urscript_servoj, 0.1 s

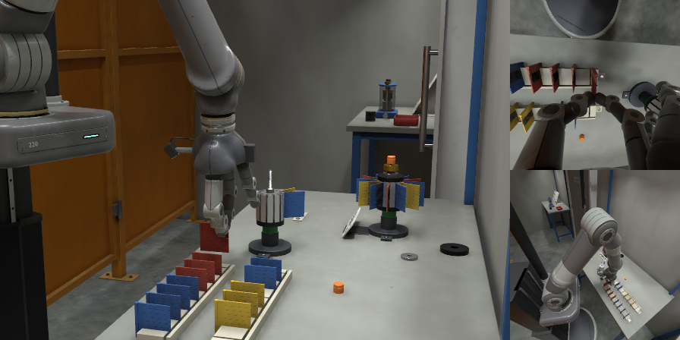R joints -4 28 22 131 -14 26 -90, 410 194 963, -5 12 -99, -39 91 13, 0, tips 0 -12 175, 30 109 168, 0 8 177, -30 109 170. Torso joints 871. Base. Camera 1180 -692 1296, -61 77 -20, 79 62 0
servoj([-0.0694, 0.4966, 0.3810, 2.2803, -0.2428, 0.4576, -1.5628])
rq_move(255)
set_thumb([0.000, -0.012, 0.175])
set_index([0.030, 0.109, 0.168])
set_middle([0.000, 0.008, 0.177])
set_ring([-0.030, 0.109, 0.170])
set_torso([0.871])
set_base([0.000, 0.000, 0.0000])

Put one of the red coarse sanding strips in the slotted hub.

servoj([-0.0467, 0.4025, 0.4442, 2.2446, -0.2294, 0.6090, -1.6049])
set_thumb([0.000, 0.004, 0.167])
set_index([0.030, 0.101, 0.173])
set_middle([0.000, -0.018, 0.163])
set_ring([-0.030, 0.108, 0.170])
